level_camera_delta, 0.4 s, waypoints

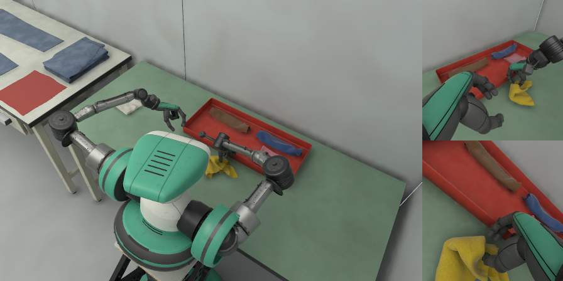R 91 1228 956, -8 99 -11, 49 13 86, 30, tips 15 24 124, 23 70 125, 6 68 125, -10 40 66, -21 40 59. L -125 1061 1002, 33 81 -48, -82 0 -57, 36, tips 15 -21 124, 23 -72 125, 6 -73 125, -10 -41 66, -21 -39 60. Base. Camera 1274, 2 76 65, 100 -3 0

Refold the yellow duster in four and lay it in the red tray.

R505485499503494499504t500500500i500500500m501509502r500500499l500500500 L501500501500500500499t500500500i500500500m500501500r500500500l500500500 B500500500
